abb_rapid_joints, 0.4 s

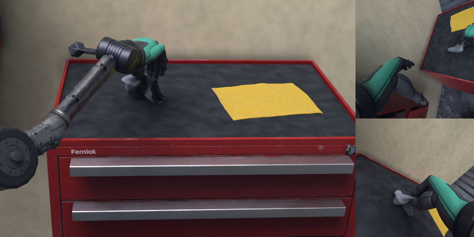R joints 40 22 -19 78 43 -41 -14, 693 -172 1031, 47 19 -86, 79 34 51, 0, tips 15 36 125, 23 49 125, 4 50 126, -12 47 122, -28 49 109. L joints 69 12 -31 92 26 -111 34, 559 87 1224, 0 0 -100, -100 0 0, 96, tips 15 12 123, 21 -106 124, 4 -106 125, -13 -107 122, -28 -104 102. Torso joints 346. Camera -220 -1036 1541, 69 57 -44, 65 -76 3
T_ROB_R: MoveAbsJ [39.6,21.5,-19.2,77.8,43.3,-41.5,-14.2], vmax, fine, tool0;
T_ROB_R: g_MoveTo 0.0;
T_ROB_R: Set_thumb [15.2,36.3,125.1];
T_ROB_R: Set_index [22.9,49.4,125.5];
T_ROB_R: Set_middle [4.4,50.2,126.1];
T_ROB_R: Set_ring [-12.4,46.8,121.8];
T_ROB_R: Set_little [-27.8,48.7,109.2];
T_ROB_L: MoveAbsJ [69.4,11.8,-31.4,91.8,26.4,-111.4,33.7], vmax, fine, tool0;
T_ROB_L: g_MoveTo 96.0;
T_ROB_L: Set_thumb [15.0,12.0,123.1];
T_ROB_L: Set_index [21.1,-105.6,124.2];
T_ROB_L: Set_middle [4.0,-106.2,125.3];
T_ROB_L: Set_ring [-12.6,-106.9,121.5];
T_ROB_L: Set_little [-28.1,-104.4,102.2];
Set_torso [346.3];

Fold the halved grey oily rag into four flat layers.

T_ROB_R: MoveAbsJ [29.4,26.3,-16.6,87.7,44.5,-40.4,-13.2], vmax, fine, tool0;
T_ROB_R: Set_thumb [16.6,56.8,117.0];
T_ROB_R: Set_index [19.4,38.0,120.6];
T_ROB_R: Set_middle [4.7,44.0,123.0];
T_ROB_R: Set_ring [-12.4,47.0,121.8];
T_ROB_R: Set_little [-27.7,48.7,109.3];
